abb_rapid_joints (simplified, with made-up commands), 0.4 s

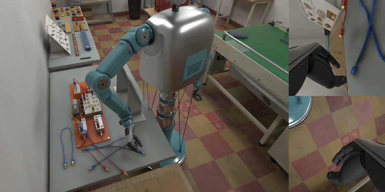R joints -14 15 -2 32 0 -23 1, -22 -415 603, -68 -22 -70, 73 -11 -67, 25, tips 15 27 124, 21 67 125, 4 67 126. L joints -17 69 -79 99 -126 66 -21, -210 424 850, -62 -34 -70, 57 -82 -10, 14, tips 15 -26 125, 15 -67 126, 6 -44 74. Torso joints 470. Base. Camera -698 800 1795, 57 -48 -67, -63 -78 2
T_ROB_R: MoveAbsJ [-13.7,14.6,-1.5,32.2,0.2,-22.9,1.1], v10, fine, tool0;
T_ROB_R: g_MoveTo 25.0;
T_ROB_R: Set_thumb [15.1,26.8,124.1];
T_ROB_R: Set_index [21.1,66.5,125.2];
T_ROB_R: Set_middle [4.2,67.2,125.6];
T_ROB_L: MoveAbsJ [-17.2,68.8,-78.7,98.8,-126.2,66.2,-21.1], v10, fine, tool0;
T_ROB_L: g_MoveTo 14.3;
T_ROB_L: Set_thumb [14.6,-26.2,124.7];
T_ROB_L: Set_index [15.0,-67.2,125.6];
T_ROB_L: Set_middle [6.5,-43.8,73.9];
Set_torso [470.4];
Set_base [0.0,0.0,0.0];

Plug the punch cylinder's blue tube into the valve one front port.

T_ROB_R: g_MoveTo 25.3;
T_ROB_R: Set_thumb [15.2,26.7,124.2];
T_ROB_R: Set_index [21.0,66.7,125.3];
T_ROB_R: Set_middle [4.2,67.4,125.0];
T_ROB_L: MoveAbsJ [-16.9,67.3,-78.7,96.8,-126.1,66.0,-21.8], v20, fine, tool0;
T_ROB_L: g_MoveTo 14.7;
T_ROB_L: Set_thumb [14.7,-26.3,124.7];
T_ROB_L: Set_index [14.8,-66.9,125.6];
T_ROB_L: Set_middle [6.4,-44.0,73.6];
